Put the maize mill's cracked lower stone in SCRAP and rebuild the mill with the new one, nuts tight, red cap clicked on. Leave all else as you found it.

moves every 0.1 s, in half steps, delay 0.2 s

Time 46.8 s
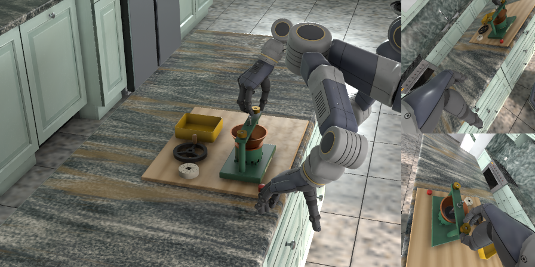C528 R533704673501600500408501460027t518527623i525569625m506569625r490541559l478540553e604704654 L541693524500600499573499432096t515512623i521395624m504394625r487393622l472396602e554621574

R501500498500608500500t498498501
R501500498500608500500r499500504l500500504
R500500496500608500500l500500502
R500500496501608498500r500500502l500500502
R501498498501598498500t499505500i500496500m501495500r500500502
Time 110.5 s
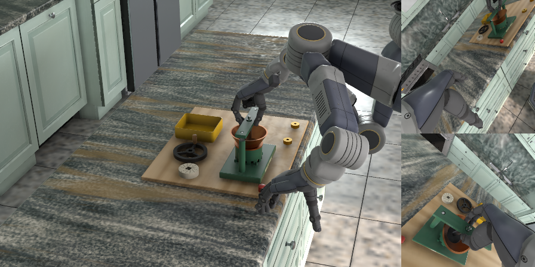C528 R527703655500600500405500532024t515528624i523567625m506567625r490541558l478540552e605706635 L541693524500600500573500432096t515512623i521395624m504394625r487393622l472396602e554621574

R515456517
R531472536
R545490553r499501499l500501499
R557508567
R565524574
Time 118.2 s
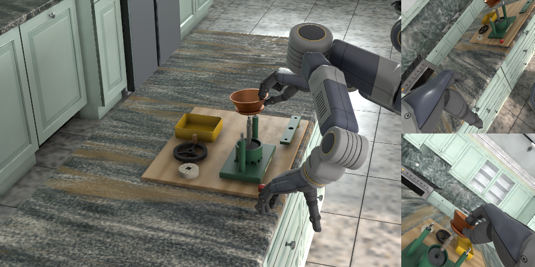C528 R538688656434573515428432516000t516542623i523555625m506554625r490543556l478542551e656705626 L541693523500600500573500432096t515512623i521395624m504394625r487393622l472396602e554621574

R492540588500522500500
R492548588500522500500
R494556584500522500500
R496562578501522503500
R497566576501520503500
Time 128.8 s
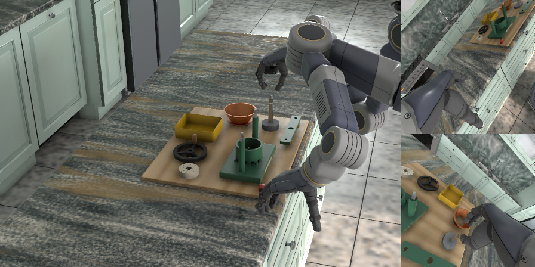C528 R546700706493600502405493531027t515526625i524568625m506568626r490540566l479539559e611705659 L541693524500600499573500432096t515512623i521395624m504394625r487393622l472396602e554621574

R465498401498500495500t500478500i500522500m500522500
R466500399t500475500i499525500m500525500
R465502401499498497500t500481500i499519500m500518500
R466510404499498497500m500510499
R470522410497500497500
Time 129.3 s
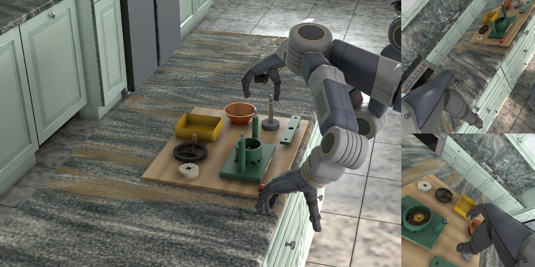C528 R536699680497600501405496531085t515497625i524598626m506597626r490540566l479539560e610706653 L541693524500600500573500432096t515512623i521395624m504394625r487393622l472396602e554621574

R473540418499500497500
R476554427499500497500
R480562442
R487558458
R494540474500500500500
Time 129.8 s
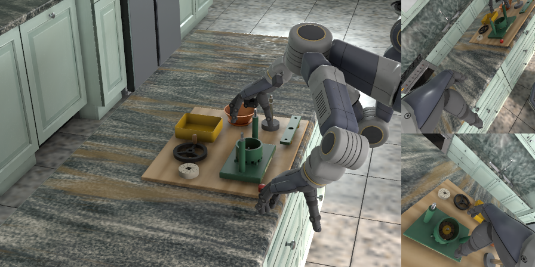C528 R529711658499600500405499531092t515494625i523601626m506600625r490540566l479539560e615708646 L541693523500600500573500432096t515512623i521395624m504394625r487393622l472396602e554621574

R497522486
R500510494
hold
hold
hold
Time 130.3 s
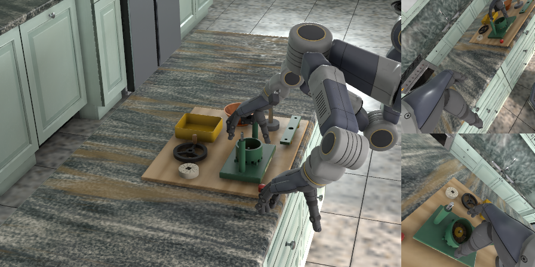C528 R527718654500600500405500531092t515494625i523601626m506600625r490540566l479539560e618709644 L541693523500600500573500432096t515512623i521395624m504394625r487393622l472396602e554621574

hold
R502506501
R502516501498500499500
R504528502
R502532501t500502500i500497500m500495500
R503526499t500510500i500489500m500488500
R503516499m500488500
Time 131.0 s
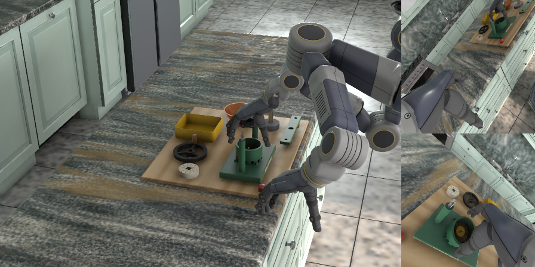C528 R527722655500600499405500531092t515494625i523600626m506600625r490540566l479539560e621710643 L541693523500600500573500432096t515512623i521395624m504394625r487393622l472396602e554621574

Rt500509499i500492499m500495500
R503500499501500498500t500497499i500502499m500499500
Rt500516501i500494501m500491500r500500499l500500499
Rt502536497i499483500m500481497r500500497l501500497
Rt503550491i499475499m499474495
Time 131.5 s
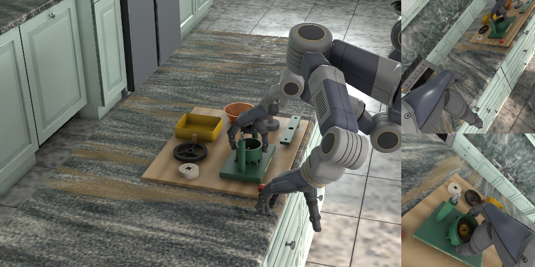C528 R527726655501600500405501531075t515501624i523592625m506591625r490540566l479539560e621710643 L541693523500600500573500432096t515512623i521395624m504394625r487393622l472396602e554621574

Rr500500497l501501497
Rt503549488i498474497m500472494r500500497l501500497
Rl500500498
Rr500500497l500500498
R503494499t503548489i498475498l500500498
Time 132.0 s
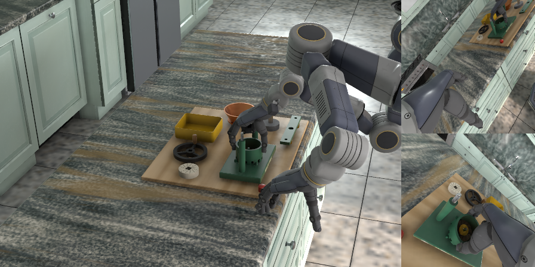C528 R527725654501600500405501531069t516505625i524589626m506590625r490540561l479539555e621710643 L541693523500600500573500432096t515512623i521395624m504394625r487393622l472396602e554621574

R503486499t502543491i498478498m500476495r500501497l500501498
R503468499t501537494i498481499m500479496l500501498
R502448501t501531496i498485499m500482497r500501498
R498434504t501527498i499487500m500485498l500501499
R494426508t501523499i499489500m500486499r499501499
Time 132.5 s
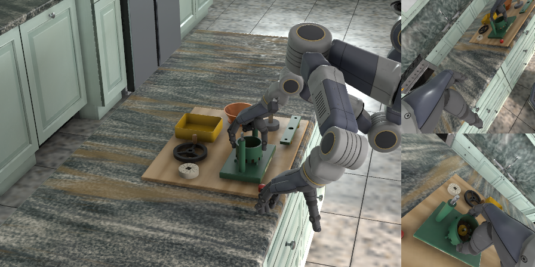C528 R527721655501600500405501531070t515504625i524589626m506589625r490541558l479540552e618709644 L541693524500600500573500432096t515512623i521395624m504394625r487393622l472396602e554621574

R481434525t501521499i499490500m500488499l500501499
R468448541t501527498i498488500m500485498r499501499
R462466560t502536496i498484500m499481497r500501499
R463482575t502537495i498483499
R476500581
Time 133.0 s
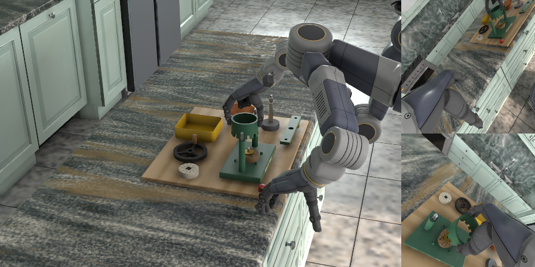C528 R522705662501600500405501531071t515503625i524589626m506589625r490542556l478542551e603704651 L541693523500600500573500432096t515512623i521395624m504394625r487393622l472396602e554621574

R494516578t503537495m500480496
R514536571
R531552562t502535496i499484499m501482497
R545562553t501534496i499485499
R553564545t501533496m500483497
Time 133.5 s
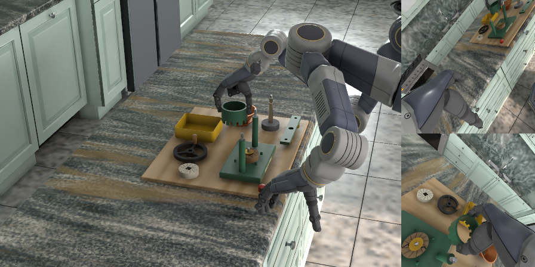C528 R519710683501600499405501531070t516504625i523588626m506589625r490543556l478542551e604704655 L541693524500600500573500432096t515512623i521395624m504394625r487393622l472396602e554621574

R552560536
R547554528
R535544519t501531497i499486500m500484498
R522534509t501523499i499490500m500488499
R510520502t500508500i500497500m500496500
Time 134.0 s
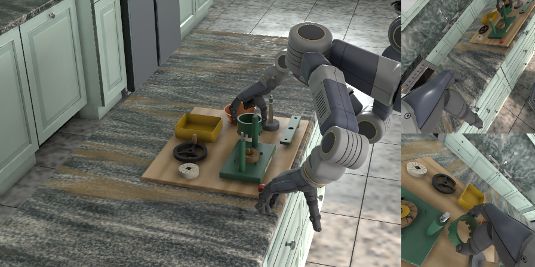C528 R532727694501600499405501531070t515503625i524588625m506589625r490543556l478542551e616708649 L542693524500600500573500432096t515512623i521395624m504394625r487393622l472396602e554621574

R504506500t500499500i500501500m500501500
R503500499t500498500i500502500m500502500
Rt500497500i500503500m500503500
Rt500497500i500504500m500504500
Rt500492500i500509500m500509500r500500503l500499504
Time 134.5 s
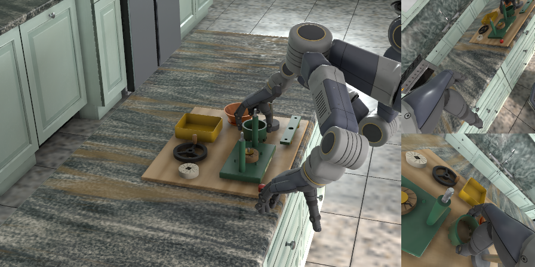C528 R534731695501600500405501531076t516500624i524591625m506591626r490543556l478542551e618709648 L541693524500600500573500432096t515512623i521395624m504394625r487393622l472396602e554621574

Rt500494500r500499504l500499503
Rr500498507l501498505
Rr500499504l500500503
R501494498r500501504l500500503
R501488498r500500502l500500503
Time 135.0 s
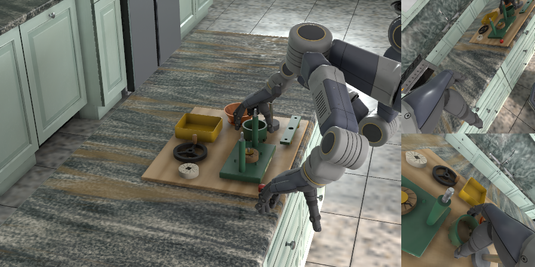C528 R534731695501600500405501531092t515493625i524600625m506600626r490541562l478540556e618709648 L541693524500600500573500432096t515512623i521395624m504394625r487393622l472396602e554621574

R503478499r500500502l500500502
R503468499
R502466501r500499501l501500501
R503474499r500499501
R503484499
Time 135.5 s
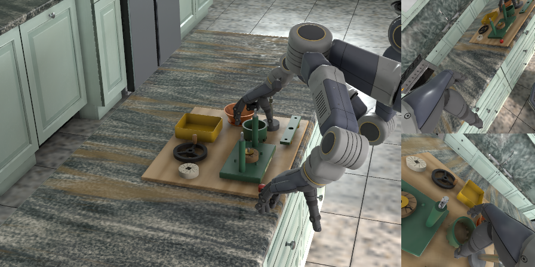C528 R534725695501600500405501531092t515493624i524600625m506600626r490541565l478540559e616708650 L541693524500600500573500432096t515512623i521395624m504394625r487393622l472396602e554621574

Rr500500501l500499501
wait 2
R501498498
Ri498502500m500491499
Rt499497499i495503499m499470491
Rt500496499i493504499m499452470
